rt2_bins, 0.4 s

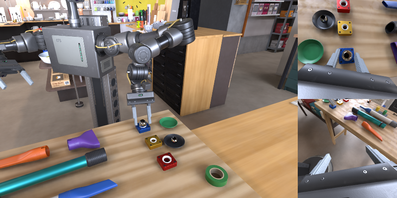R 469 4 157, 13 74 -66, 96 7 26, 110. L 385 548 35, 49 29 -82, 51 -86 0, 45. Camera 933 780 458, -83 -31 -47, -35 94 0

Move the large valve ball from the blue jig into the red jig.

0 128 128 128 128 128 128 0 128 128 131 128 128 128 197
